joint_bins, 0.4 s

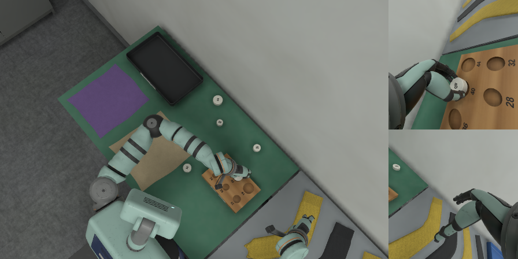R joints 170 88 -119 94 -103 90 -172, 584 -313 276, 0 1 -100, 100 0 0, 81, tips 13 -10 103, 18 89 104, 3 90 105. L joints 114 43 -72 96 94 -77 66, 602 -44 59, 0 0 -100, -79 62 0, 33, tips 13 -15 105, 18 -60 105, 3 -61 105. Torso joints 74. Base. Camera 256 -149 1555, 21 24 -95, 77 -64 1

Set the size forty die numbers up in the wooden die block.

128 128 128 128 128 128 128 255 128 128 128 128 128 128 128 128 128 127 128 128 128 128 128 127 56 127 127 128 128 128 128 128 128 128 128 128 128 128
